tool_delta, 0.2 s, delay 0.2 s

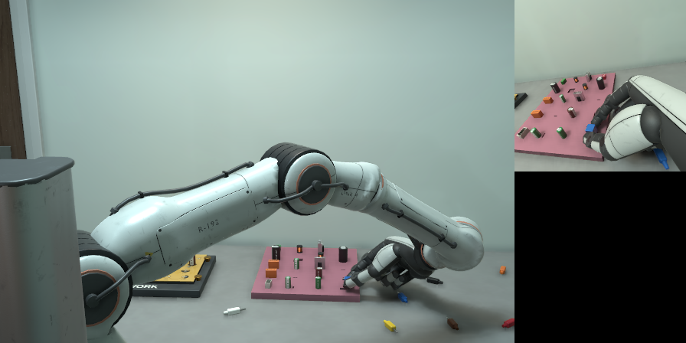R 207 562 1296, -72 66 19, 24 -1 97, 0, tips 32 50 177, 31 86 178, 8 57 91, -14 54 83, -30 53 77. Base. Camera 593, -1 23 97, 100 3 0

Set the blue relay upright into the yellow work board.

R511501491500500500499t497502500i500499500m500500500r499500500l501500500 B500500500
